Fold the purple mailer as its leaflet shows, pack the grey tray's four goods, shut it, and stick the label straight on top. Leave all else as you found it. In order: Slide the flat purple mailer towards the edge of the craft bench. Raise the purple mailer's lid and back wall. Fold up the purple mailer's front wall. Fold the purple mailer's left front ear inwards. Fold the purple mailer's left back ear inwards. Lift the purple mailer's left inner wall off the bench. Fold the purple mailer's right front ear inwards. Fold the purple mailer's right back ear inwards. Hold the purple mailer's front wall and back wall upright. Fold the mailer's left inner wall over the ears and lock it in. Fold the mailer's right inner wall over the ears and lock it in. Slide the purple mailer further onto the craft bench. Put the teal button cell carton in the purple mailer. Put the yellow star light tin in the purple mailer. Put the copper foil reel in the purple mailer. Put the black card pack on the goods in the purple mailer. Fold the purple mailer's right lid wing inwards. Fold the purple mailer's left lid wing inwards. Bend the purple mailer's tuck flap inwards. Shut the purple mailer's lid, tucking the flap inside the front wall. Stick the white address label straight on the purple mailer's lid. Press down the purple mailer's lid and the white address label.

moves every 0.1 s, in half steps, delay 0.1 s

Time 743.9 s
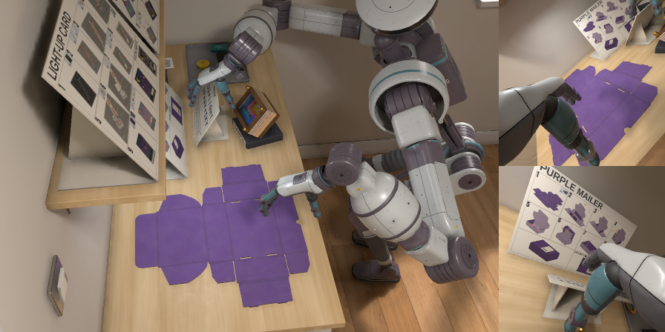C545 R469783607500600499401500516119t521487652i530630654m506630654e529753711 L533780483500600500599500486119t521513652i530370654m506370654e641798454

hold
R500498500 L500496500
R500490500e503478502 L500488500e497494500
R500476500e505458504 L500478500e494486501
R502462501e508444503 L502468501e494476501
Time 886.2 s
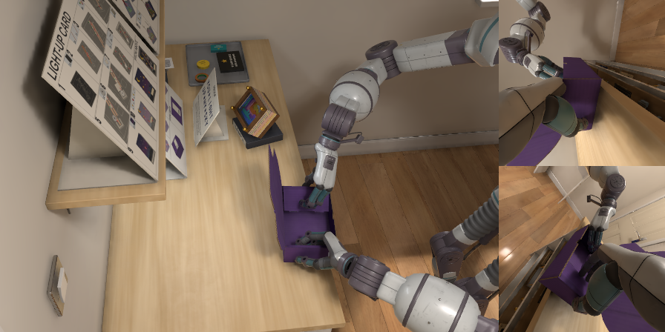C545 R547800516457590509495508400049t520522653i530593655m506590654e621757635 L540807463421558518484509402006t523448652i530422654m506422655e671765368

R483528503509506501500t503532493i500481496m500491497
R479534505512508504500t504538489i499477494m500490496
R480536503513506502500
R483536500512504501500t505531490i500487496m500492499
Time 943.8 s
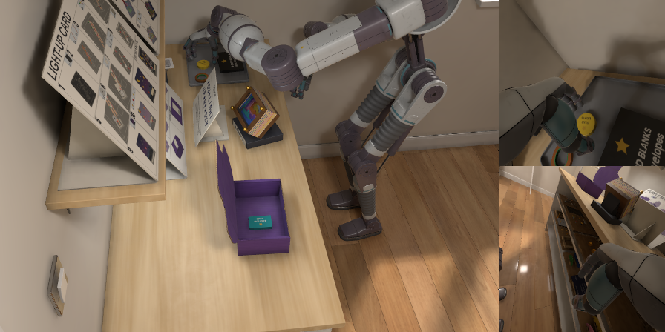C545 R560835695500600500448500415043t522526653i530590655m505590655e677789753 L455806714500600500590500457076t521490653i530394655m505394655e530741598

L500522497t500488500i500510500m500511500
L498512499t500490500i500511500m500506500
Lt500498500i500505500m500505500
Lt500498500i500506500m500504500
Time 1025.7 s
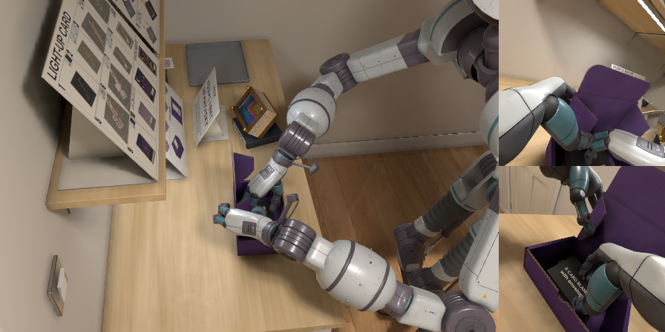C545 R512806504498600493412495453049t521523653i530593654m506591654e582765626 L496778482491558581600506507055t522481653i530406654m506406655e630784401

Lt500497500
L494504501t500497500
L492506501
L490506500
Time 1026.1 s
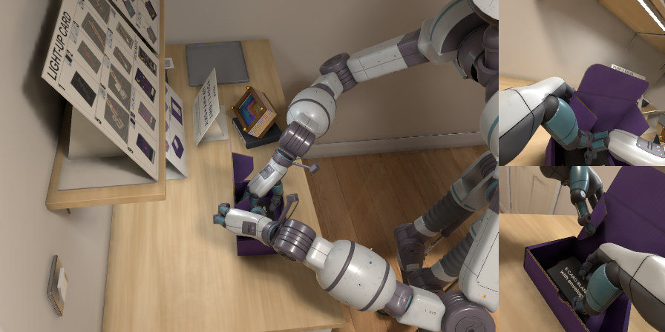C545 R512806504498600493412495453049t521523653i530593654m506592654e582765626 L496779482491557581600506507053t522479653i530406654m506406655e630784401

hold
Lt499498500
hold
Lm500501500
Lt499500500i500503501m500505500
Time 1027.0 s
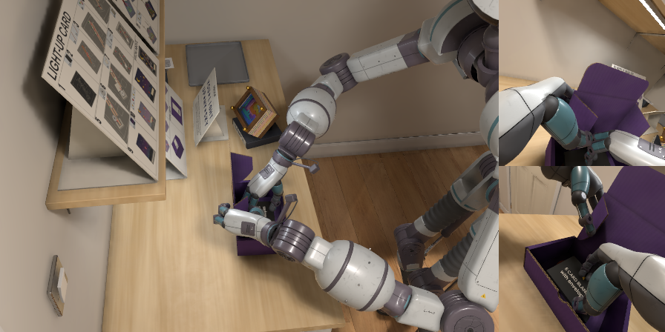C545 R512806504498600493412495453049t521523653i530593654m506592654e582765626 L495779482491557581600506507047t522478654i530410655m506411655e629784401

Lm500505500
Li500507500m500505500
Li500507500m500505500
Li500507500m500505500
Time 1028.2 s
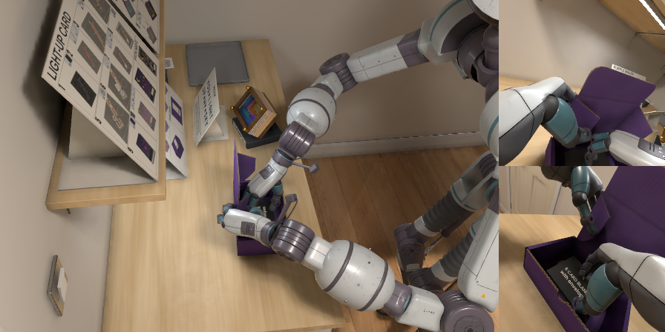C545 R512806504498600493412495453049t521523653i530593654m506592654e582765626 L495779482491557581600506507015t522465652i530431653m506429653e629784401

Lt501480493i499519492m500509497
Li500520492
Lt502480494i501521492m500509498
Lt503477492i502522491m500510497
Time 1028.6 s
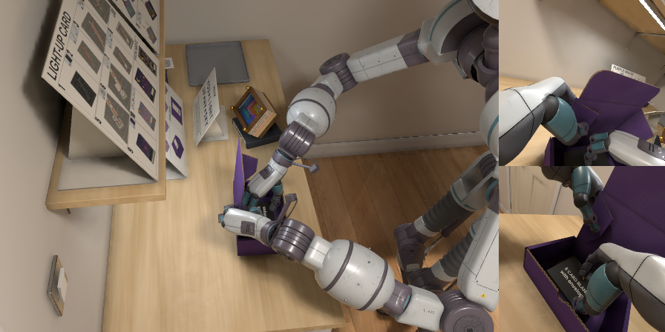C545 R512806504498600493412495453049t521523653i530593654m506592654e582765626 L495779482491557581600506507004t521458651i527435652m506434652e629784401

Lt503475491i502523491m501510497
hold
hold
Lt501475491i498518491m500508496
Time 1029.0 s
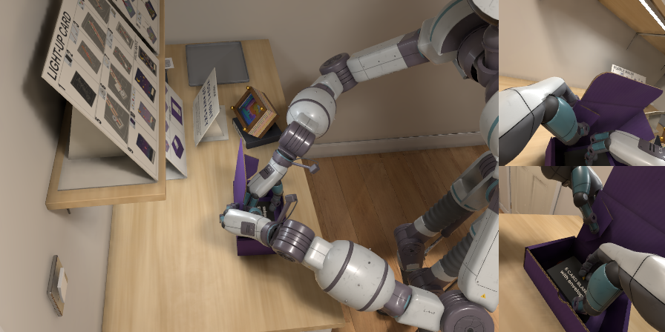C545 R512806504498600493412495453049t521523653i530593654m506592654e581765626 L495779482491557581600506507003t522460652i531438654m507436653e629784401

Lt501472490i498519490m500509495
hold
Lt502472490
Li500520490
hold
Rt500501500i500498500m500500501 Lt502476492i501518491
Rt501509499i500493499m500497500 Lt500488497i499508497m500504498
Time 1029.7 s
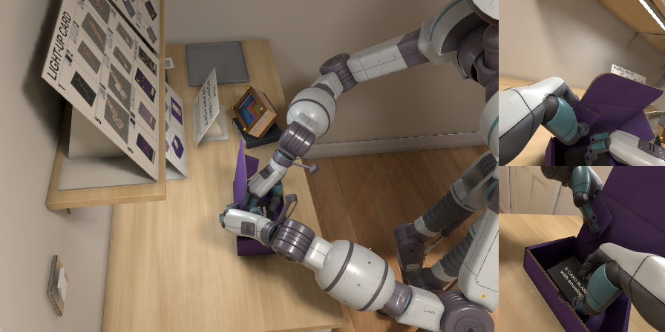C545 R512806504498600493412495453049t521523653i530593654m506592654e582765626 L495779482491557581600506507003t522461652i530438653m507436653e629784401

Rt502519497i500487498m500494499 Lt499500500i499500500m500499500
Rt503529494i500483496m500491498 Li501499500
Rt502527494i500488497 Lt500501500m500499500
Rt501518497i500496500 Li500499500m500499500
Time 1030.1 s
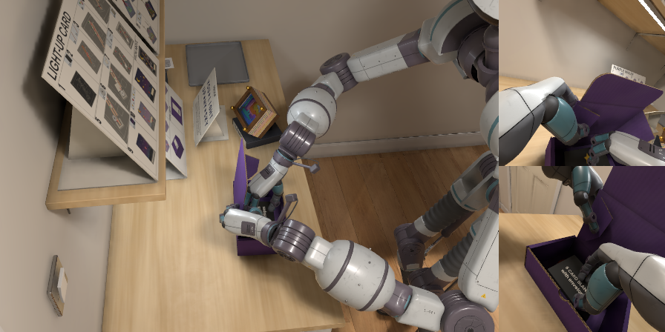C545 R512806505498600493412495453025t522536651i530578652m506585652e582765626 L495779482491557581600506507007t521462652i528436654m507434653e629784401

Rt498481504i500514503m500506502 Lt500502500i500498500m500498500
Rt497471507i500516504m499510505 Lt500505500i500493500m500493500
Rt497467506i500517503m499512504 Lt500509501i501482501m500486501
R503522502500500500500t497467505i500507501m499510503 Lt501513500i502479499m500484501
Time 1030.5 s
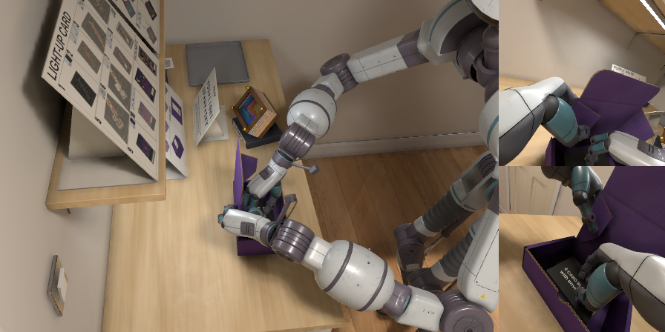C545 R511806504496600492412493453026t523542650i530589654m506587654e582766626 L495779482491557581600506507016t521466652i528431654m507430653e629784401

Rt496467504i500501500 Lt501515500i502480500m499484501
Rt496467503i500498500 Lt501517500i501487500m499487501
R499502502500500500500t496467502m500501500 Lt501515500i500492501m499489501
Rt496469501m501500500 Lt501511500
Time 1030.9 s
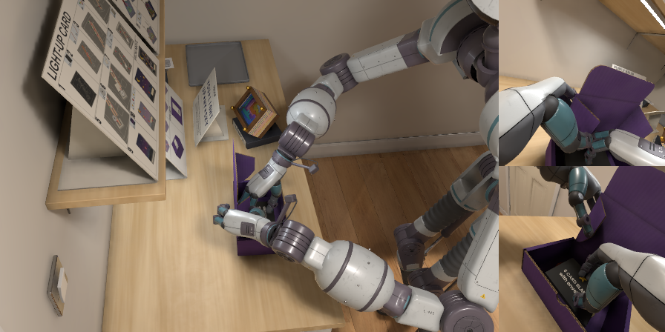C545 R511805504496600492412493453044t523529653i530591655m505595656e582765626 L495779482491557581600506507055t521485653i530408654m506411654e629784401

R497508500m501498500 L497500500m500497500
Rt500509500m500496499 Lt500501500
Rt502521500m500496499 Lt500497500
Rt502522499m500496499 Lt500495500
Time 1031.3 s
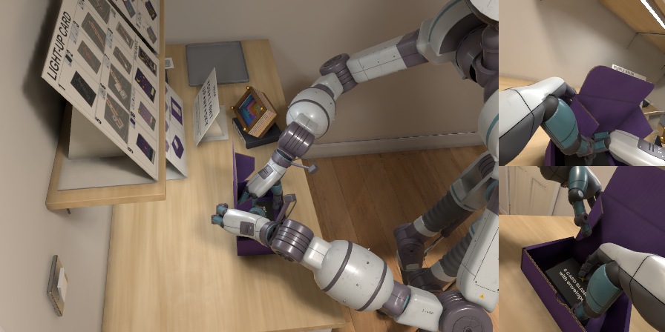C545 R511806504496600492412493453064t519507654i530591655m506592655e582766626 L495779482491557581600506507066t522493653i529406654m506406655e629784401

Rt502517499m500498500 Lt500494500
Rt501511499 Lt500493500
R503506500t501508499 Lt500493501
R510512500 L504502498t500494501
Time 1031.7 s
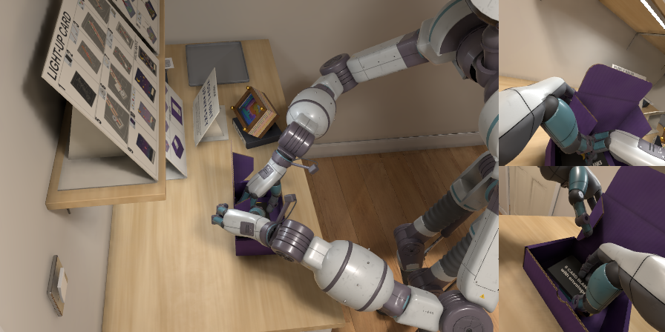C545 R511806504496600492412493453042t522528653i530591655m506590655e582766626 L495779482491557581600506507060t522487653i529406654m506406655e629784401

R510514500t500502499m500501500 L509502491497508500500t500495501
L513504479490518503500
R507496500501500498500t500498500 L510508463486526502500
R512468501t500497501m500499500 L507510450484528498500
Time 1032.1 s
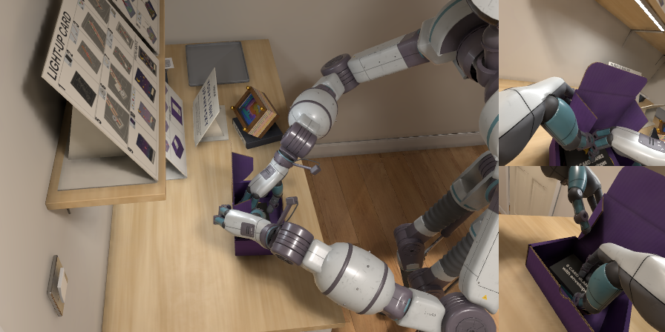C545 R512806504495600492412492453039t522531652i530591655m506591654e583766627 L497779479496561579600507499055t522482654i529406654m506406655e629782398

R516430502t500496501 L493512445483524493500t499500500
R519400501500502500500t500496501e472466507 L473514448483518485500t499501500
R523388502499510504500e472468502 L449524461484516478500
R527386500497520508500e475482490 L429530478484514474500t500500499
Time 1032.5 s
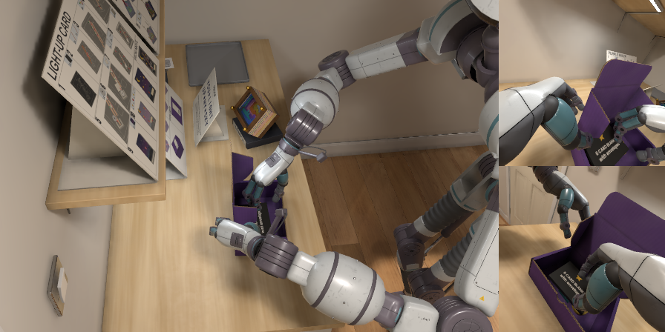C545 R515791504495600492411491454043t522527653i530591655m506590654e581763628 L495782469513569572599499483055t521481654i529406654m506406655e622773392

R527388497495528511500e478492476 L427532499486514472500t500498500
R521388498496530512500e470492463 L438532514486512475500
R512382497496530512500e458484452 L449530532487510478500t500497500
R505384494496528512500e450478446 L461536551487510478500
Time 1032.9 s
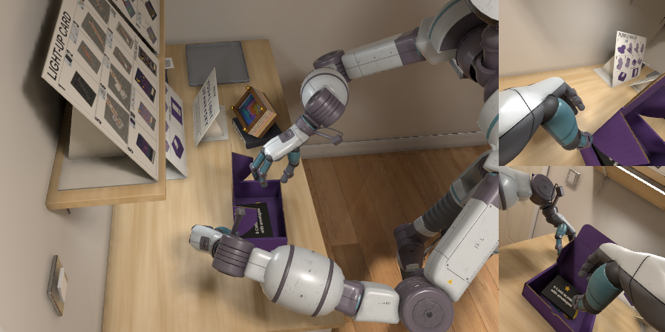C545 R519767504485598490406482472044t522526653i530591655m506590654e576760624 L482789469533570563594479474054t521480654i529406654m506406655e600765399

R487388491497526510500e445470440 L468542571488512479500
R468394489497522510500e443462439 L475548588488512479500
R447416488500518507500e449460448 L486546591489510482500
R428444487499512504500e459464461 L495540581491506486500
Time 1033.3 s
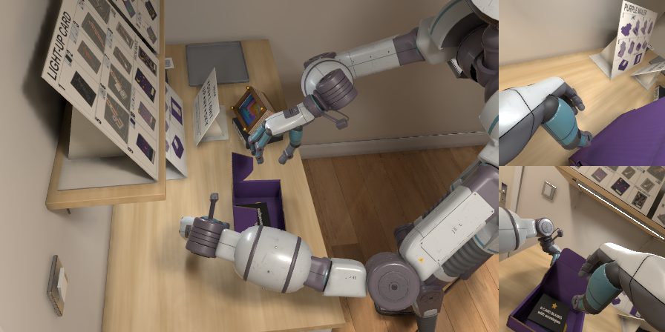C545 R515745502476596490404475489044t522526653i530591655m506590654e565754613 L477797484549568555587462468052t521478653i529406654m506406655e584760413

R423468486 L505528558493504492500
R432488488 L515518533
R454498491 L520510517
L521506508
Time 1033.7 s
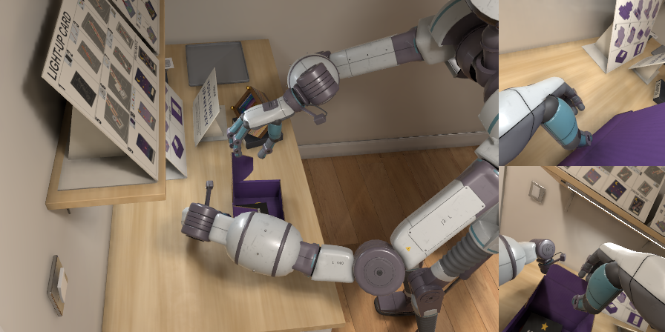C545 R501739500475596491404474493044t522526653i530591655m506590654e559749607 L478803495554567551584456468052t521478653i529406654m506406655e579760422

R496500499 L515504506500500500500
hold
hold
hold
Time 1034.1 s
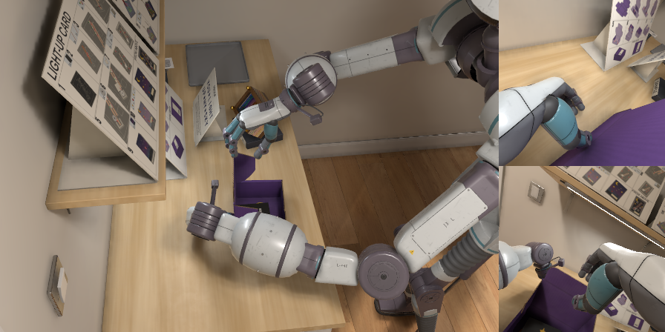C545 R500739500474596491404474493044t522526653i530591655m506590654e559748606 L481803495554567551584457468052t521478653i529406654m506406655e581762421

hold
hold
L503500500
R504500501 L504498498
R504498501 L504498498
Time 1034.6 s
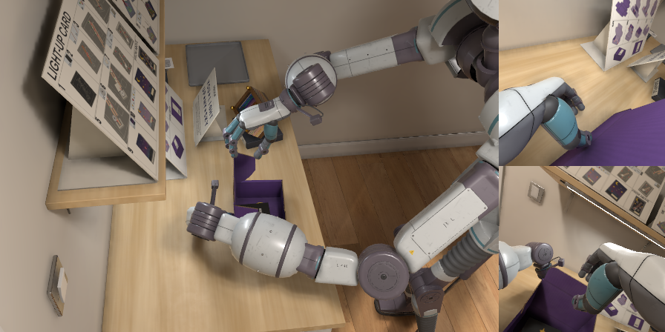C545 R500739500474596491404473493044t522526653i530591655m506590654e559748607 L481803495554567551584457468051t521478653i529406654m506406655e581762421

Lt500501500
hold
hold
R490512500501500496500t500502500i500497500m500498500 Lt500502500
